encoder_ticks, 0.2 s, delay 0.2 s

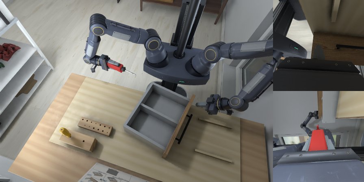R joints 60 47 -17 91 30 115 94, 227 -388 138, 10 99 2, 4 2 -100, 42. L joints 49 34 38 116 -3 50 66, 351 175 107, -15 -65 -74, 97 -23 0, 0. Torso joints 561. Base. Camera 854 -56 988, -48 -16 -86, -28 96 -2
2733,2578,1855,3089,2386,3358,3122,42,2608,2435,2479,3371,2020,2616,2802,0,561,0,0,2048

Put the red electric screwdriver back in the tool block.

2733,2578,1856,3089,2385,3360,3122,32,2608,2434,2480,3373,2020,2616,2801,0,561,-16,-30,2136
